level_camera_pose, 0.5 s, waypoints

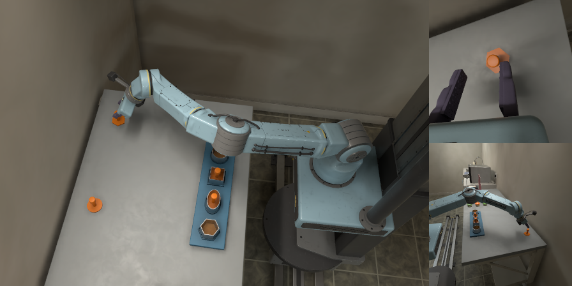R -257 1184 873, -60 79 14, 20 -2 98, 46. Base. Camera 1276, 5 85 52, 100 -6 0
R436796468440579514520498598046 B500500500

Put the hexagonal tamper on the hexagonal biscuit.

R432803468440579514520498598035
